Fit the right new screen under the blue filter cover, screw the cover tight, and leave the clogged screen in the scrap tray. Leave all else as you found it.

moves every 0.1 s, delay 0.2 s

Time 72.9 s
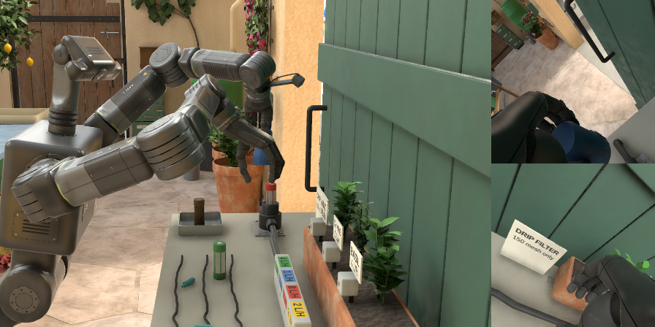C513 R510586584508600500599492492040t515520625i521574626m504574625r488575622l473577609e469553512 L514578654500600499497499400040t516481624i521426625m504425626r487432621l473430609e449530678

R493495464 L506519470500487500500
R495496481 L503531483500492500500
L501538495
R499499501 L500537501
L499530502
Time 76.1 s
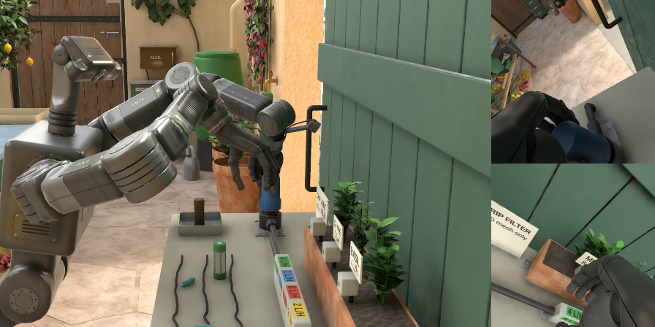C513 R507584565508600500599492491040t515520625i521574626m504574625r488575622l473577609e459557493 L518605639501600500519500402040t517481624i521426625m504426626r487432621l473430609e462542660

L498500501500545500500e489492535
L499500501500554500500
L499500501500559500500
L498500501500559500500e481500551
L498500501500559500500t499472492
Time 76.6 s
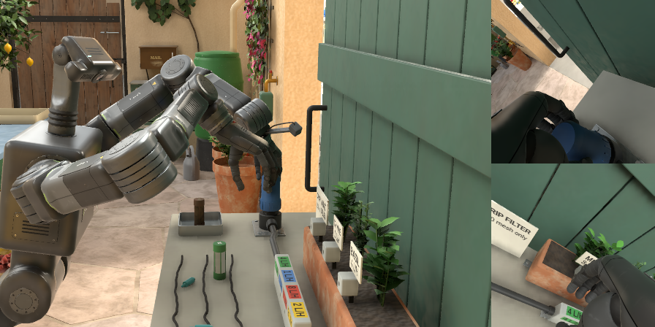C513 R507584565508600500599492492040t515520625i521574626m504574625r488575622l473577609e459557493 L518605639500600500458500409040t518481624i521426625m503426626r487432621l473430609e456538674

L498500501500560500500e480514553
L498500501500558499500
L498500502500556499500
L498500502500552500500e489528536
L499500502500549500500
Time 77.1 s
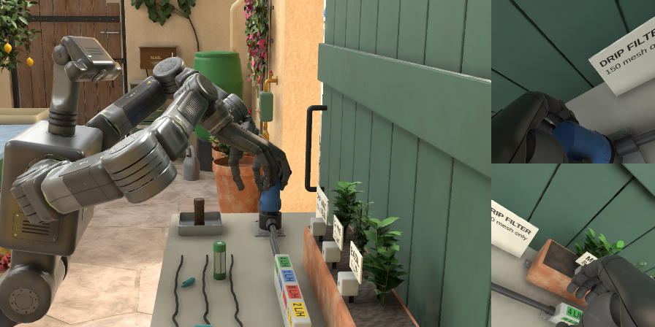C513 R507584565508600500599492492040t515520625i521574626m504574625r488575622l473577609e459557493 L518605638500600500401500486040t518480624i521426625m503426626r487432621l473430609e447542699

L499500502500547500500t498473492i499518496m501510497e502536520
Re501501500 L499500502500547500500e510550516
L500500502499548500500e517557507
L500500503499550500500e523552494
L500500503500554500500
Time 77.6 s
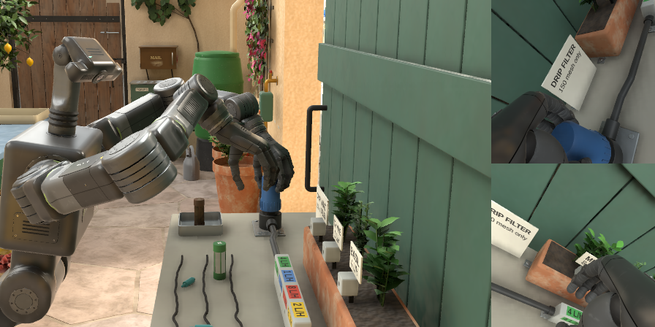C513 R506584565508600500599492491040t515520625i521574626m504574625r488575622l473577609e459557493 L518605639500600501424500565040t517480624i521425625m504425626r487432621l473430609e446559711

L500500502500554500500
L500500502500551501500t498475493i500518496
L500500502500541501500t499488498i500508499m501505499
L500500501500531501500t501500500i499500500m500501500e516499472
L500500501500519500500t500501500i499499500m500499500r500499500l500499500
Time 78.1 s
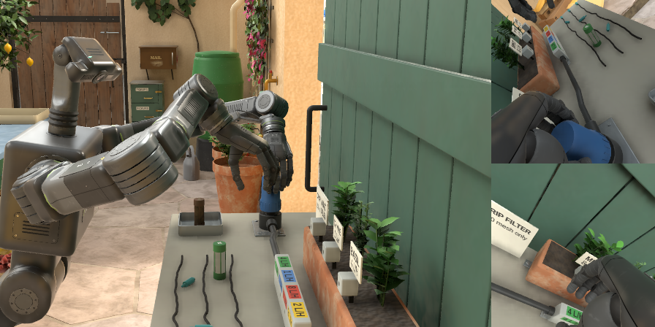C513 R507584566508600499599492491040t515520625i521574626m504574625r488575622l473577609e460558493 L518605639501600500500500600040t517480624i521425625m504425626r487432621l473430609e458576703

Lt500501500i500499500m500498500r500498500l500498500
Lt499502500i500499500m500498500r500497500l500497500
Lt499503500i500497500m500497500r500496500l500496500
Lt498508500i500493500m500494500r500488500l500488500
Lt498506500i500493500m500495499
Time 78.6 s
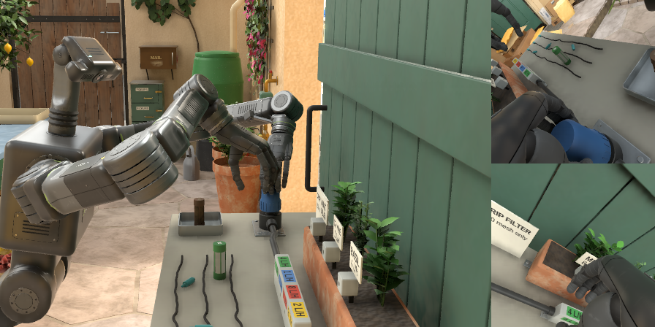C513 R507584566508600499599492492040t515520625i521574626m504574625r488575622l473577609e460558493 L518606639501600500530500595045t518482624i521422626m504422626r487430621l473428609e462575695

Li500497500m500498499l500494500
L498498499t499501500i500502500l500497500
Lt499500500
Ll500499500
hold
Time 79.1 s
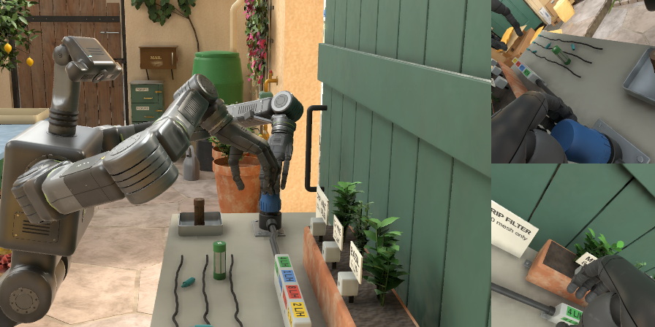C513 R507584566508600499599492492040t515520625i521574626m504574625r488575622l473577609e460558493 L518606639501600500530500595058t516489624i521415626m504417625r487418621l473417609e462575695

L499499500
hold
L499499500500499500500
L498498500500492500500
L498498500500482500500
L498498500500469500500
L498498500500459500500e478495531
L498498500500452500500
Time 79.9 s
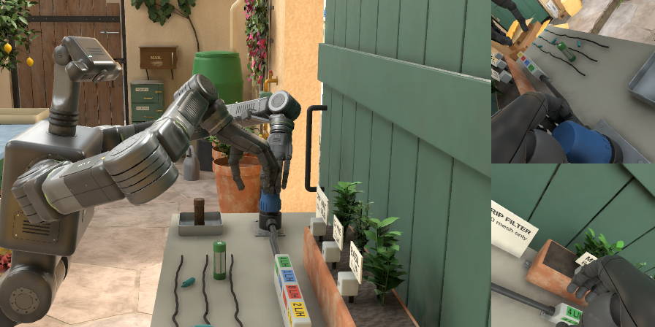C513 R507584565508600500599492491040t515520625i521574626m504574625r488575622l473577609e460558493 L518605639500600500519500598056t515489624i521418626m504418625r487418621l473415609e461575698

L498498499499448500500e475484527
L499499499499447499500e478477519
L499499499499449499500
L499499498499451500500
L499499498499451500500e498476493
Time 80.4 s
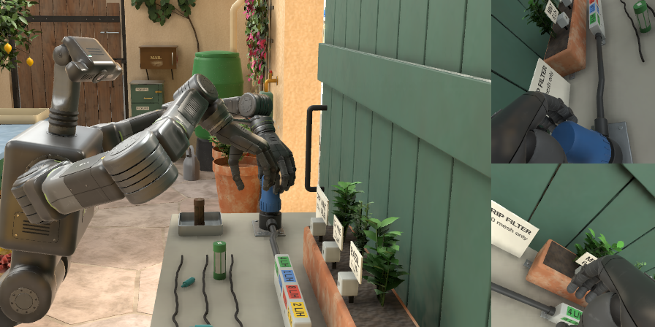C513 R506584566508600499599492491040t515520625i521574626m504574625r488575622l473577609e460558493 L518605639500600501443499582056t515489624i521418626m504418625r487418621l473415609e449569711

L500499499499449500500
L501498499500446500500e510473476
L501499499500444500500
L501498499500441500500e521477457
L500498500500441500500e521479452
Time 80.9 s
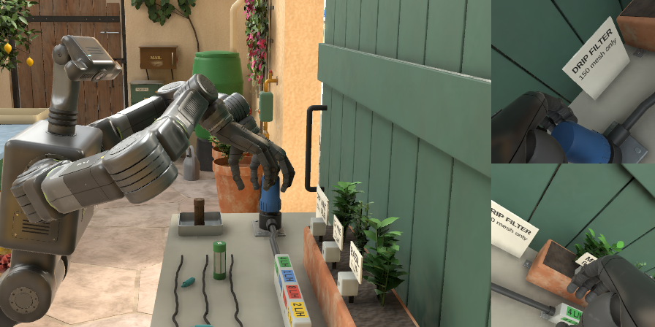C513 R507584566508600499599492491040t515520625i521574626m504574625r488575622l473577609e460558493 L518605638500600500401500511056t515489624i521418626m504418625r487418621l473415609e449557707

L500498500500441500500e520481447
L500499501500441500500
L499500501500440500500e517491445
L499500501500441501500e514495447
L499498500500441501500e512501450
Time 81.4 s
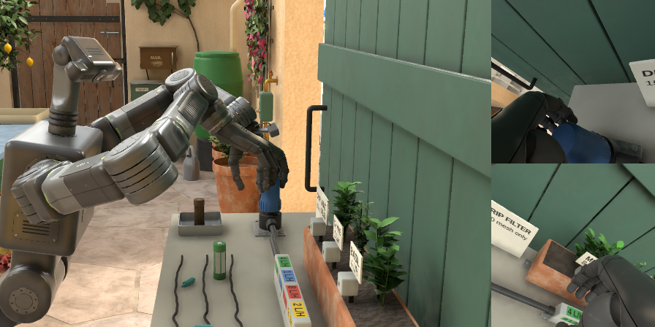C513 R507584566508600499599492491040t515520625i521574626m504574625r488575622l473577609e460558493 L519605638501600500429500429056t515489624i521418626m504418625r487418621l473415609e459548685

L499499501500443500500t500496500i500503500m500504500r500504500l500505500e512509456
L498500501500448500500t500495500i500504500m500505500r500505500l500506500e509509461
L498500502500455500500t500495500i500505500m500505500r500505500l500505500e504504464
L498499501500466500500t500496500i500505500m500505500r500505500l500506500e501500467
L499498501500479500500t500496500i500506500m500505500r500505500l500505500e499499476
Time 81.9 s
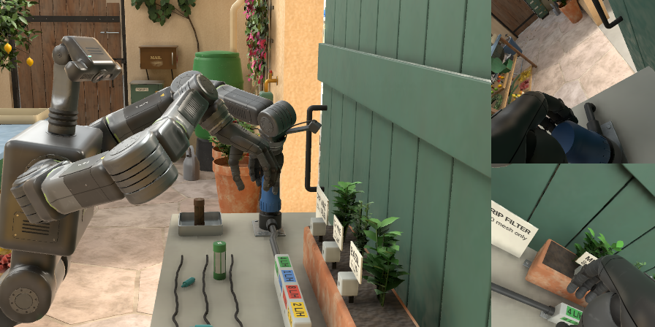C513 R507584565508600500599492491040t515520625i521574626m504574625r488575622l473577609e460558493 L519605639500600500530500405051t515486624i521420626m504421625r487421621l473419609e465548662

L499498500499498500500t500496500i500501500m500505500r500505500l500505500
L499499501499515500500t500499500i500502500m500501500r500505500l500503500e497494507
L499499500500531500500t501488498i500508498m500504498
L500499500500543499500t501478495i500514497m501506498l500501500
L499499500500551500500t502472492i500517496m501508497
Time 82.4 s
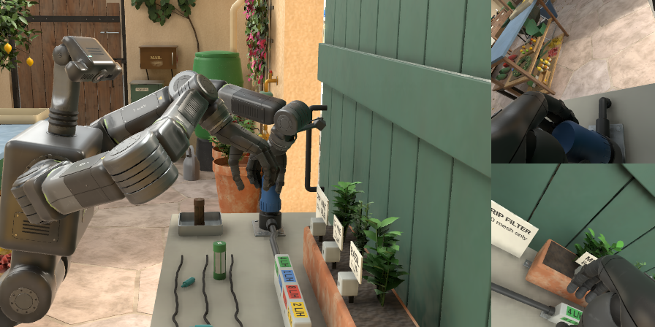C513 R506584565508600500599492492040t515520625i521574626m504574625r488575622l473577609e460558493 L518605639500600500552500415044t516483625i521423626m504424626r487429621l472427609e464547654

L499499500500555500500t502474493m501509498e486484538
L499499500500558500500t502473493i499518497m500510498r500501500l500502500e489495549
L499499500500558500500i499518496
L499499500500558500500
L498499500500559500500
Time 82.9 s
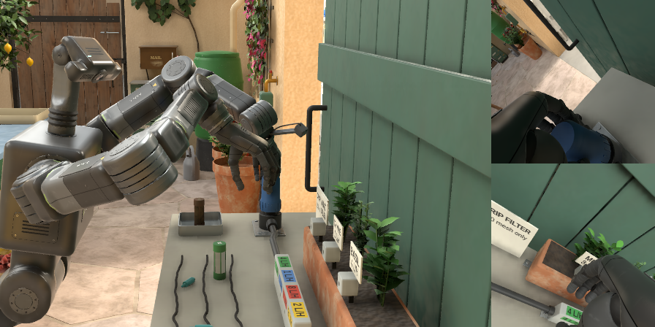C513 R506584565508600500599492492040t515520625i521574626m504574625r488575622l473577609e460558493 L518606638500600500469500405041t515480624i521424625m504425625r487431621l472428609e458539670

L498499500500558500500
L498499500500558500500e481518552
L498499500500556500500
L498499500499556500500e485525540
L498499500499552500500
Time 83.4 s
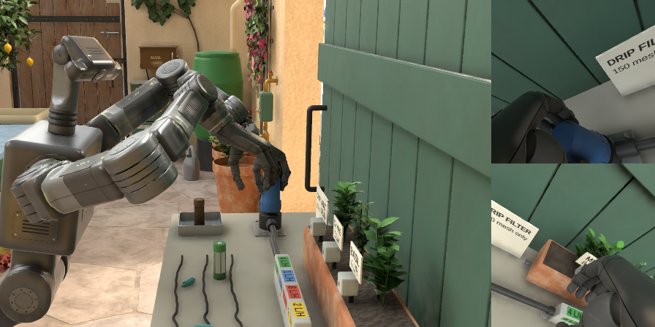C513 R507584566508600500599492492040t515520625i521574626m504574625r488575622l473577609e460558493 L518606638500600501403500474040t515480624i521425625m503425625r487431621l472430609e449543696

L499498501500549499500
L499498500500548499500e504539517
L499498500500549499500e513550509
L499498500500550500500e520554499
L499498501500553500500e525546486
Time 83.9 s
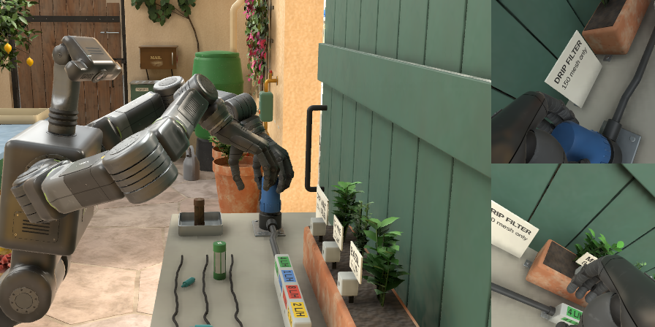C513 R507584566508600499599492491040t515520625i521574626m504574625r488575622l473577609e460558493 L518606638500600500419500558040t515480624i521425625m503425625r487431621l472430609e445557711

L499499501500556500500
L499499500500554500500
L499498500501547500500t501482496i499512498m501506498
L498498500501535500500t500496500i500503500m500501500
L498498500501525500500t500501500i500499500m500499500r500499500l500499500
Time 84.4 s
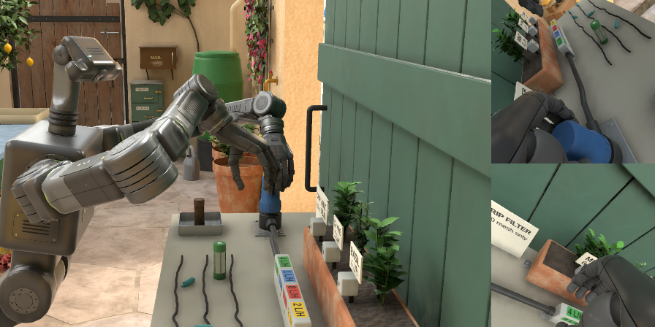C513 R507584566508600499599492491040t515520625i521574626m504574625r488575622l473577609e460558493 L518606639500600500494500600040t516480624i521425625m503426626r487431621l472430609e457576704

Lt499501500i500499500m500499500r500498500l500498500
L498499500500505500500t499501500i500498500m500498500r500497500l500497500
Lt499502500i500498500m500497500r500497500l500497500
Lt499507500i500494500m500494500r500491500l500491500
Li500495500r500489500l500489500
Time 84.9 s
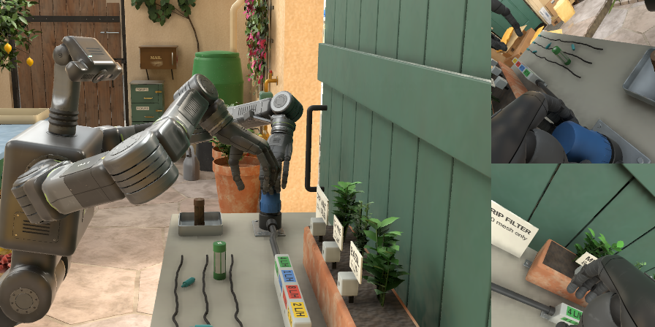C513 R507584566508600499599492492040t515520625i521574626m504574625r488575622l473577609e460558493 L518606639501600500530500595045t516483625i521422626m503424626r487429621l472428609e463577695

Lt500504500i500498500m501497500
Ll500496500
L499499501
Lt500499500
hold
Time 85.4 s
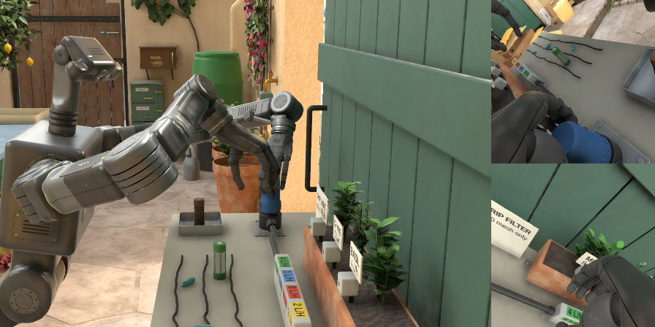C513 R507584566508600499599492491040t515520625i521574626m504574625r488575622l473577609e460558493 L518606639500600500530500595057t516489625i521418626m504418626r487418621l472415609e463577695

hold
L499499500500492500500
L499499500500483500500e491498515
L498499500500470500500
L498499500500460500500
L498499500500452500500e474493533
L499499499500448499500
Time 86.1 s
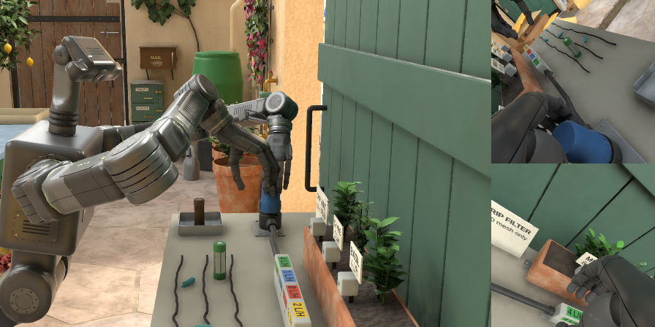C513 R507584566508600500599492492040t515520625i521574626m504574625r488575622l473577609e460558493 L518606639500600500509500600056t516488625i521418626m504418626r487418621l472415609e459576701

L499498499499448499500
L499499498499450500500
L500498499499450500500e492479503
L500499498499449500500
L500498499499448500500e505477487
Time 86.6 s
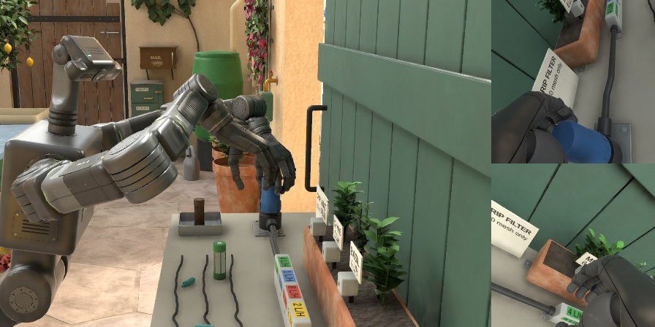C513 R506584566508600499599492491040t515520625i521574626m504574625r488575622l473577609e459558493 L518606639500600501432500573056t516488625i521418626m504418626r487418621l472415609e449571712

L500499499499445500500
L500498499500443500500e518476467
L500499499500442500500
L501498500500441500500
L501499500500441500500e524489450
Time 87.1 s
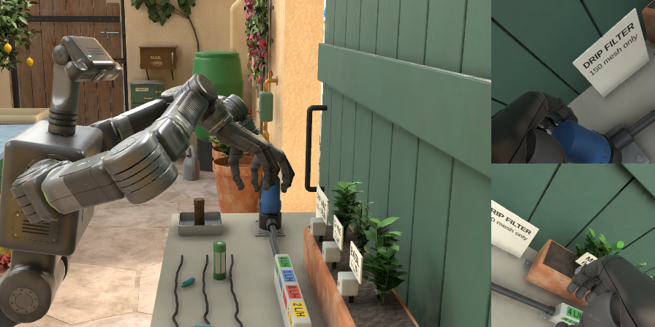C513 R507584566508600499599492492040t515520625i521574626m504574625r488575622l473577609e460558493 L518606638500600500400500491056t516488625i521418626m504418626r487418621l472415609e452560705

L500499500501441501500e518482446
Re499498500 L499500500501441501500e511472440
L499498501500441500500e508477442
L499497501500441500500e508491448
L498499502500443500500t499497500i500503500m500505500r500504500l500504500e511505454
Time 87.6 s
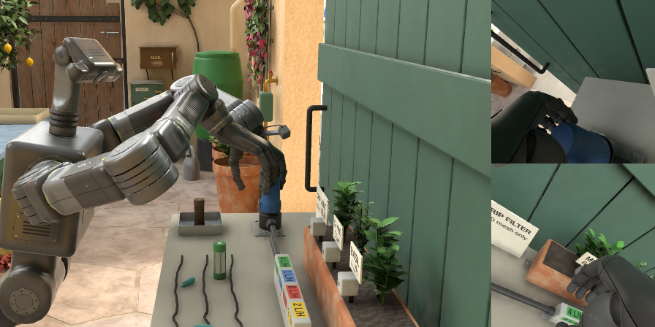C513 R507584566508600499599492491040t515520625i521574626m504574625r488575622l473577609e460558493 L519607638500600500454500411056t516488625i521418626m504418626r487418621l472415609e462550680

L499500502500447500500t499496500i500504500m500506500r500505500l500505500e509509461
L499500502500455500500t500495500i500505500m500506500r500505500l500505500e505505464
L499499501499465500500t500496500i500505500m500506500r500505500l500505500e501501470
L498498500499479500500t500496500i500506500m500506500r500505500l500505500e499498477
L498498500500498500500t500496499i500506499m500501499r500505500l500505500
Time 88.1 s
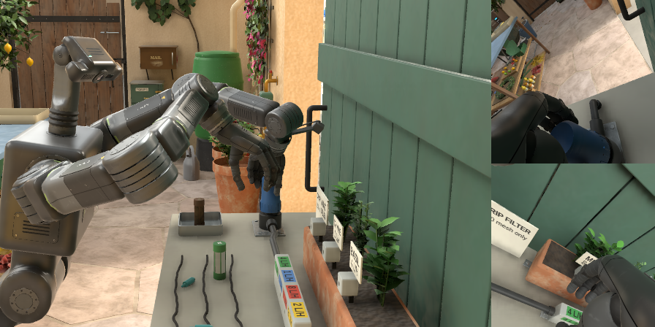C513 R507584565508600500599492491040t515520625i521574626m504574625r488575622l473577609e459557493 L519606639500600500544500410048t515485625i521422626m504423626r487422621l472420609e465549659

L499499500500516500500t500499500i500502500m500503499r500505500l501506500e496493505
L499499499500532500500t500488498i500507499m500506498r500505500
L499499500499543500500t501477495i500513497m500509498
L499499500500551500500t501472492i499517496m500510497l500501500
L498499500500556500500m501511497e486483537
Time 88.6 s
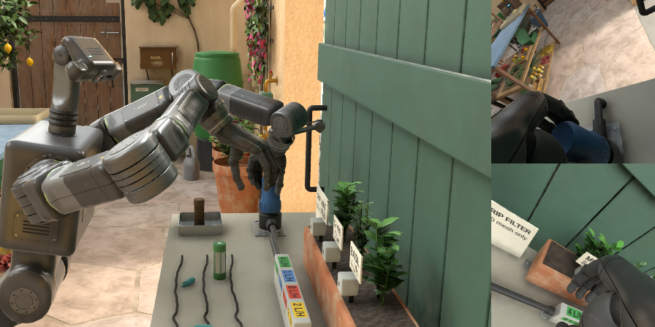C513 R507584565508600500599492492040t515520625i521574626m504574625r488575622l473577609e459557493 L519606639500600500541500409042t516482625i521425626m504425626r487430621l473429609e464546656

L498499500500559500500t500475494r500501500l500502500e488493548
L498498500500559500500t500473493i500517496m501512497e489503555
L498498500500557499500t500472492
L498499500500558499500
L498498501500558500500e480510553
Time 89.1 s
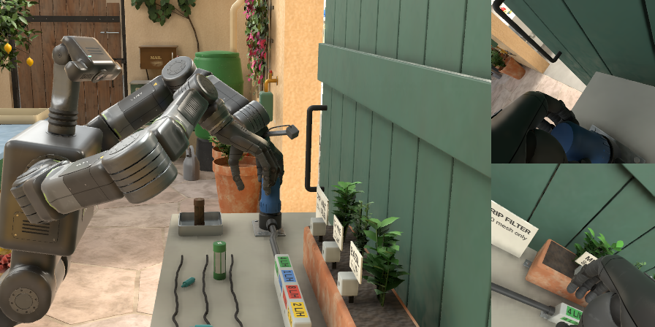C513 R507584565508600500599492491040t515520625i521574626m504574625r488575622l473577609e459557493 L519606638500600500460500408040t516480624i521426625m504425626r487432621l473431609e457540676

L498499501500559500500
L498499501500558500500e481521547
L498499502499555500500
L499498502500552500500
L499498502500549500500
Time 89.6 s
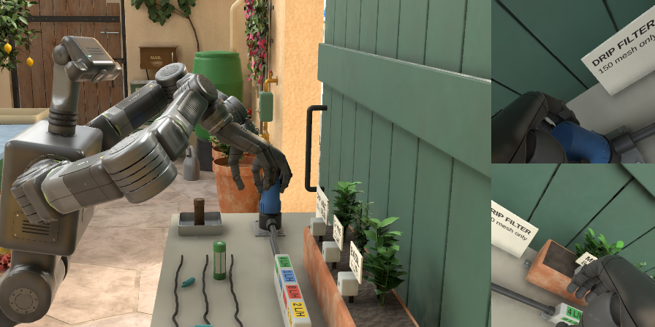C513 R507584566508600500599492492040t515520625i521574626m504574625r488575622l473577609e459557493 L518607638500600501400500494040t515480624i522426625m504425626r487433621l473431609e448546701

L499498501500548500500e503535516
L500498501499548500500e511546509
L500498501499549500500e520555499
L500498502499553501500e526550486
L500499502500555501500
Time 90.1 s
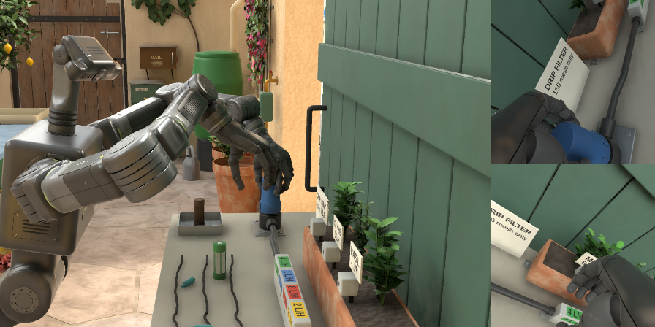C513 R507584566508600500599492492040t515520625i521574626m504574625r488575622l473577609e459557493 L517607638501600501430500571040t516480624i522426625m504425626r487433621l473431609e447562712

L500498501500552501500
L500498501500546501500t499482496i499511498m500508498
L500498501499535501500t499496500i500503500m500502500
L499498501499524501500t500501500i500499500m500499500r500499500l500499500
L499498500500512501500t499501500i500499500m500499500r500498500l500498500
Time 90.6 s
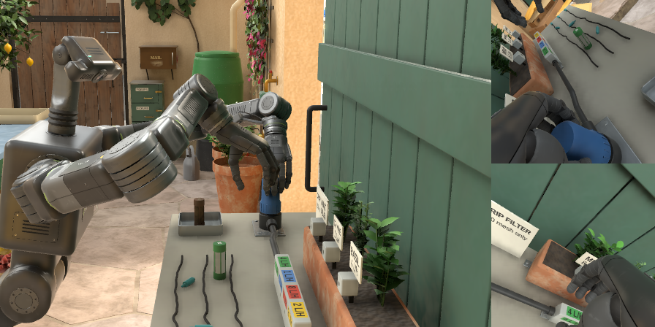C513 R506584566508600499599492491040t515520625i521574626m504574625r488575622l473577609e459557493 L518607639501600501509499600040t517480624i522426625m504425626r487433621l473431609e459577701

Lt499502500i500499500m500498500r500497500l500497500
L498499500t499502500i500498500m500498500r500497500l500497500
Lt498507499i500494499m500494499r500491500l500491500
Li499493499r500488500l500489500
Lt498504500i499497500r500490500
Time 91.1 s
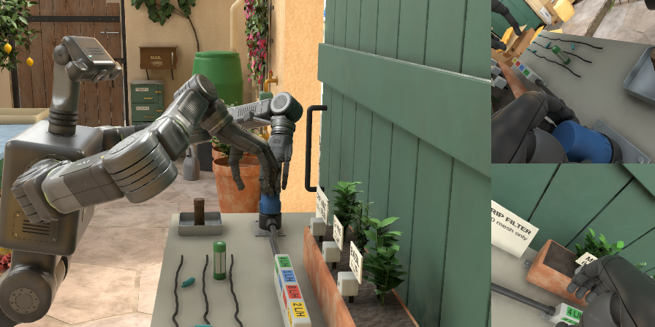C513 R507584566508600499599492492040t515520625i521574626m504574625r488575622l473577609e459557493 L518607639501600500530500595046t517483625i522423626m504422626r487430621l473428609e463577695

Ll500494500
L499499500500495500500
L499499500500487500500e494498511
L499499500500475500500
L499498500500463500500
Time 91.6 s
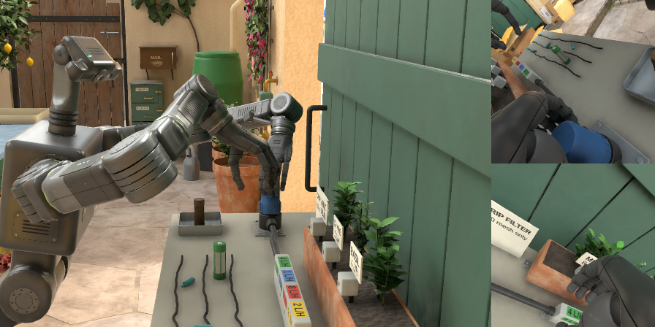C513 R507584566508600499599492491040t515520625i521574626m504574625r488575622l473577609e459557493 L518607639500600500528500596057t515489624i521418626m504417625r487418621l472415609e462578696

L498498500500454500500e476494532
L498498500499448499500
R499499500 L498499499499446499500
L499499499499448500500e484482514
L500499498499450500500
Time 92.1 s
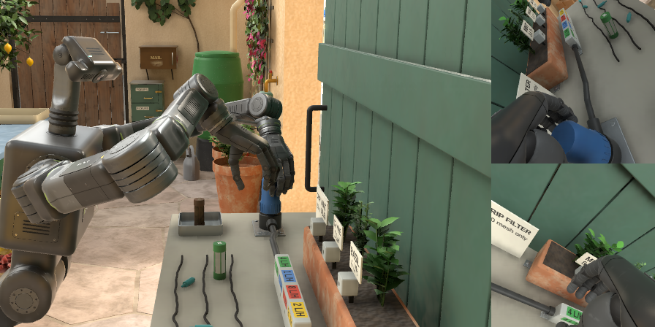C513 R507584566508600499599492492040t515520625i521574626m504574625r488575622l473577609e459557493 L518607639500600501466499594057t515489625i521418626m504417625r487418621l472415609e453575709

L500499499499450500500
L500498499499449500500e503476489
L500498499499446500500
L500498499500444500500
L500499499500441500500e522479461
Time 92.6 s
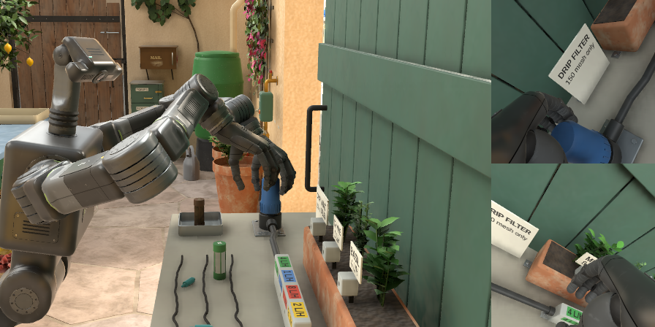C513 R507584566508600499599492492040t515520625i521574626m504574625r488575622l473577609e459557493 L518607639500600500406500534057t515489625i521418626m504417625r487418621l472415610e449565711

L501499499500440500500
L501499500500440500500
L500500500500441500500e522489448
L499500501500441501500e514476443
L499498501500440501500e508473441
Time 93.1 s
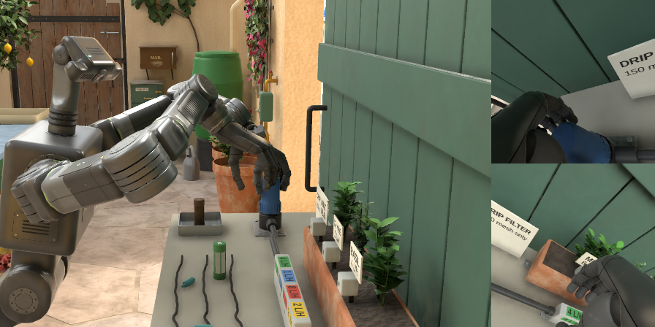C513 R507584566508600499599492491040t515520625i521574626m504574625r488575622l473577609e459557493 L518607638501600499414500450057t515489625i521418626m504417625r487418621l472415610e459556693

L499497501500441500500e507484445
L499499501500442500500t500497500i500502500m500502500r500502500l500501500e510500451
L499499501500447500500t500494500i500505500m500505500r500505500l500504500e509508461
L498499502500452500500i500505500m500505500e506506464
L498500502500462500500t500496500i500505500m500505500r500505500l500503500e502502468
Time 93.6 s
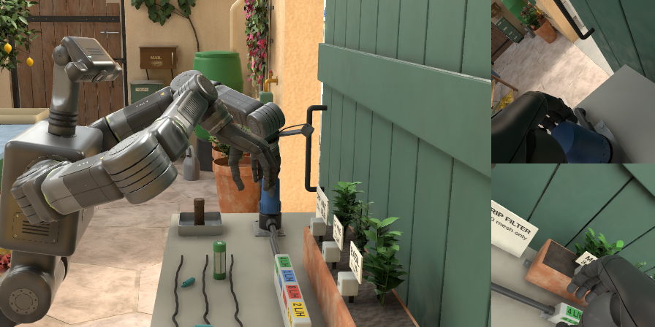C513 R507584565508600499599492491040t515520625i521574626m504574625r488575622l473577609e459557493 L519607639501600500497500400057t515489625i521418626m504417625r487418621l472415610e464548667

L499498501500474500500t500496500i500505500m500505500r500505500l500503500e498498474
L499499500499493500500t500496500i500506500m500505500r500505500l500504500
L499499500499510500500i500503499m500501499r500505500l500505500
L499499500500527500500t501487497i499508498m500504498l500506500
L499499500500539500500t502476494i499514497m500507498
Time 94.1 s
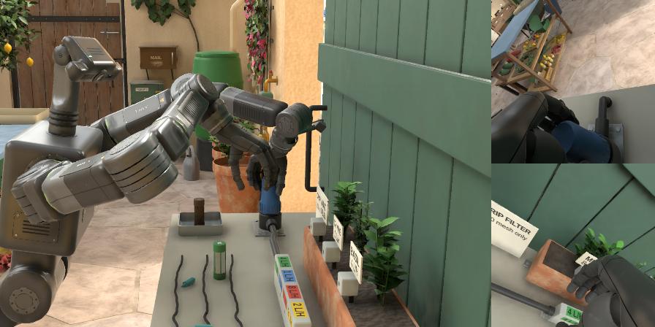C513 R507584565508600500599492492040t515520625i521574626m504574625r488575622l473577609e459557493 L519607639501600500558500419044t515483625i521424626m504424626r487426621l472422610e465549654

L499499500500549500500t502472492i499516497m500508498
L499499500500555500500i500518497m501510498r500501500e487483536
L499499501500558500500i500518496r500502500l500502500e487490545
L499499501500558500500
L499499500500559500500
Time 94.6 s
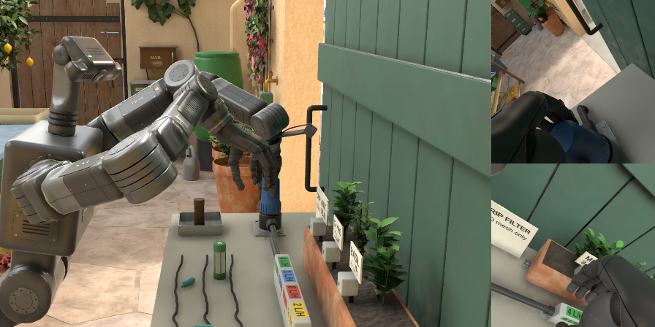C513 R507584565508600500599492491040t515520625i521574626m504574625r488575622l473577609e459557493 L519607638500600500495500400041t516480624i521424625m503424625r487430621l472428610e460540664

L499498500500558500500e481500551
L498498500500558499500
L498498501500559499500e480513553
L498499501500557500500
L498499501500556500500
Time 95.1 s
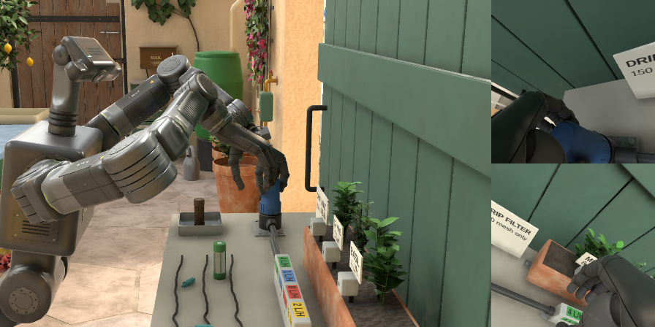C513 R507584566508600500599492492040t515520625i521574626m504574625r488575622l473577609e459557493 L518607638500600501413500451041t515481624i521425625m504425625r487431621l472429610e451540689

L499499501499552500500e488526535
L499498501499548500500
L499498500500546500500
L499498500500546500500e511546514
L499498500500547500500e517554506
